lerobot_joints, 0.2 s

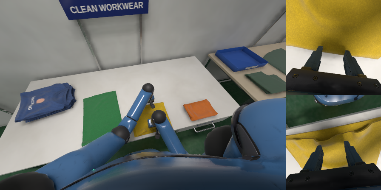R joints -19 -19 134 -2 -108 19, 318 -141 868, 13 1 -99, 0 100 1, 55. L joints -41 31 72 -1 -101 40, 496 -135 866, 4 -1 -100, 0 100 -1, 55. Torso joints 681. Base. Head -12 55. Camera 101 -16 1596, 56 -12 -82, -21 -98 0
{"right_j1.pos": -19.4, "right_j2.pos": -18.9, "right_j3.pos": 133.7, "right_j4.pos": -2.3, "right_j5.pos": -107.7, "right_j6.pos": 18.5, "right_grip.pos": 59, "left_j1.pos": -40.6, "left_j2.pos": 31.0, "left_j3.pos": 72.2, "left_j4.pos": -1.1, "left_j5.pos": -101.1, "left_j6.pos": 40.2, "left_grip.pos": 59, "t1.pos": 681.4, "forward.pos": 0.0, "left.pos": 0.0, "turn_left.pos": 0.0, "pan.pos": -12.1, "tilt.pos": 55.0}

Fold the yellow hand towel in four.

{"right_j1.pos": -19.1, "right_j2.pos": -18.0, "right_j3.pos": 133.0, "right_j4.pos": -1.9, "right_j5.pos": -109.1, "right_j6.pos": 18.3, "right_grip.pos": 59, "left_j1.pos": -40.5, "left_j2.pos": 32.9, "left_j3.pos": 68.9, "left_j4.pos": -0.2, "left_j5.pos": -101.4, "left_j6.pos": 40.4, "left_grip.pos": 59, "t1.pos": 681.4, "forward.pos": 0.0, "left.pos": 0.1, "turn_left.pos": 0.0, "pan.pos": -12.1, "tilt.pos": 55.0}
